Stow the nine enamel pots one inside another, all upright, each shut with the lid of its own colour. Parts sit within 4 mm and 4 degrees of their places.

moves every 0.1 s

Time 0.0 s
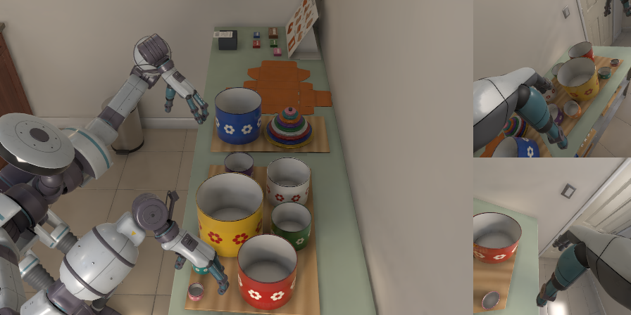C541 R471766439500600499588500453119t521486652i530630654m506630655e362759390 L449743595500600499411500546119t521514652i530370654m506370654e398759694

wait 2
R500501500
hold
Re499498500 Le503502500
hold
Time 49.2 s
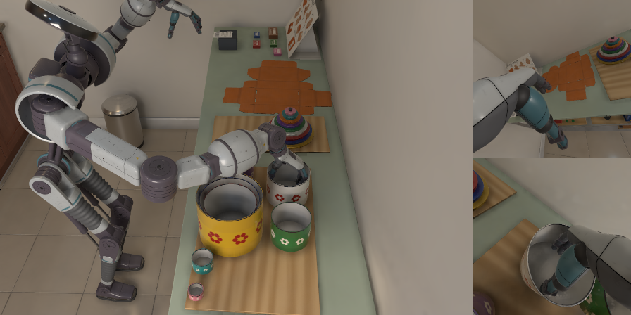C541 R541818584476597499597524501093t521505655i530620655m506617656e436750516 L434748766500600500406500467119t521514652i530370654m506370654e337773798

R498502500t502470493i500510498m500525495
Rt502461487i500509496m500527491
R498502500t503452481i500511494m500527488
Rt503447477i500512493m500533482
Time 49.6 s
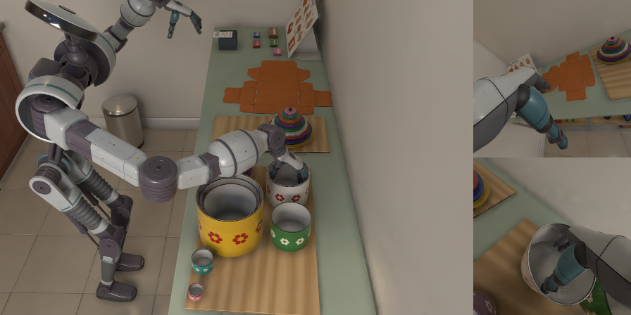C541 R541818584476597499597524501101t518508656i530632653m507626656e435750516 L434748766500600500406500467119t521514652i530370654m506370654e337773798

R498502499t507440469i500514491m499534480
Rt508436466i500514490m498540474
R499502499t509435466i500511492m498539474
Rt508436466i500505495m497540475
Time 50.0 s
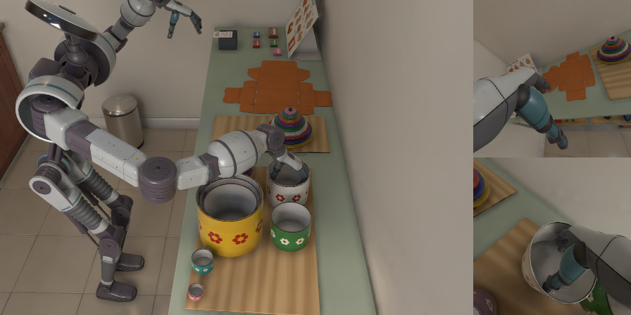C541 R540818584476597499597524501104t516511656i530647643m508622652e435750515 L434748766500600500406500467119t521514652i530370654m506370654e337773798

R499500500t508436467
R499498500t508435466i500502497m496545477
R500493500t509435467i500504497
R500487500t510435467m495546477e501490499
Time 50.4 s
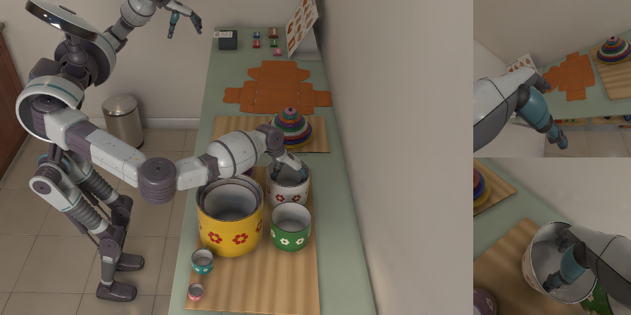C541 R540818583476597499597524501102t516511655i529645642m507622651e435750514 L434748766500600500406500467119t521514652i530370654m506370654e337773798

R501479500t511435467i501506497
R500476500t512435467i501506496
R500479501t512434467i502507496m495545476
R499485501t513435467i502507496m495546476
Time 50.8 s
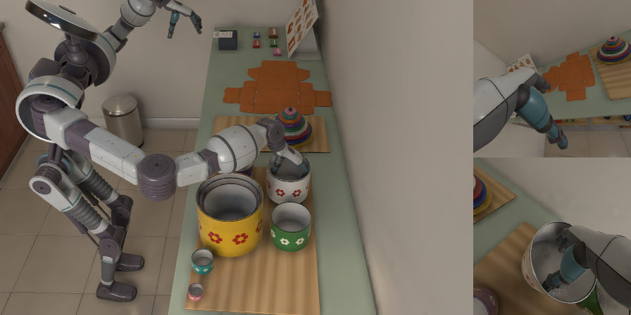C541 R540811583476597499597524501102t518511655i529646642m507623651e435746514 L434748766500600500406500467119t521514652i530370654m506370654e337773798

R500491501t513434466i502508496
Rt512434467i502508496
Rt512434467i502508496
Rt513434467i502508496m494544476
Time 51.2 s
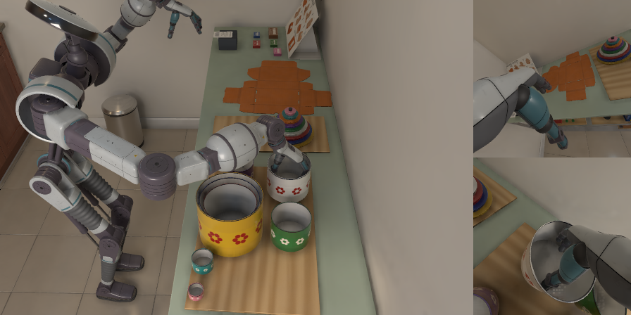C541 R540809584476597499597524501104t521512656i529648641m507625652e435745514 L434748766500600500406500467119t521514652i530370654m506370654e337773798

Rt511434467
Rt512434467i502507496
Rt510433467m494542476
hold
Rt509434467
